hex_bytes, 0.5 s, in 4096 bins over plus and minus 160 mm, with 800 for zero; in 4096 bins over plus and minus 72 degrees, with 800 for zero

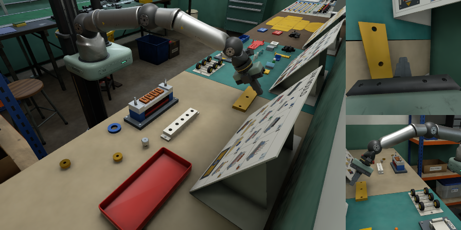R 364 460 732, 61 77 -19, 64 -61 -46, 0. Camera 516, 0 63 78, 100 0 0

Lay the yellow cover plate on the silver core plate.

7D17338F3800800800FF8
